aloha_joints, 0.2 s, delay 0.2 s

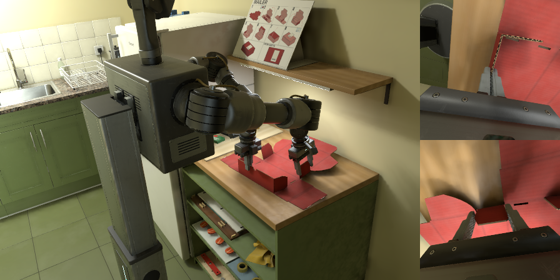R joints 73 2 -97 52 -65 -18 46, 631 -75 52, 20 -1 -98, -98 -3 -20, 62. L joints 84 7 -120 95 -59 -8 89, 452 77 61, -1 0 -100, 100 3 -1, 3. Torso joints 896. Base. Camera -369 -975 843, 47 77 -43, 83 -55 -8
[1.466, 0.116, -2.099, 1.661, -1.037, -0.140, 1.560, 0.02, 1.266, 0.041, -1.699, 0.901, -1.137, -0.308, 0.795, 0.57, 0.896, 0.000, 0.000, 0.000]

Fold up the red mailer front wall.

[1.455, 0.114, -2.106, 1.646, -1.030, -0.151, 1.557, 0.00, 1.219, 0.199, -1.740, 1.363, -0.977, -0.728, 0.972, 0.51, 0.896, 0.000, 0.000, 0.000]
